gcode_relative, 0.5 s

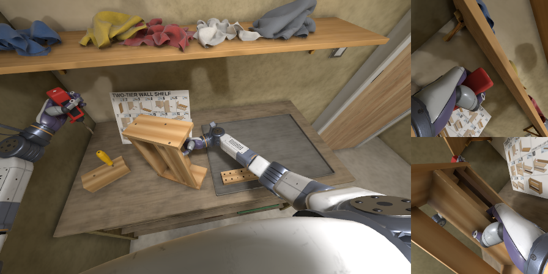R 468 27 188, -73 68 0, 68 73 -1, 9, tips 18 34 123, 21 58 126, 9 57 124, -12 55 120, -27 57 108. L 653 316 409, 35 -93 11, -93 -36 -9, 0, tips 18 -40 119, 20 -53 120, 6 -43 118, -11 -42 111, -28 -61 110. Base. Head -14 52. Camera 126 -17 737, 60 -15 -79, -24 -97 0

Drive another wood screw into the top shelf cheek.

T1 G91 G1 X-13.4 Y0.4 Z42.5 A2.0 B-10.3 C-11.4 S0.0
T1 M100 (thumb) -1.5 0.0 0.5
T1 M100 (index) 0.2 0.1 -0.1
T1 M100 (middle) 0.7 1.8 2.0
T1 M100 (ring) 0.1 -1.2 0.4
T1 M100 (little) 1.2 -0.9 0.6
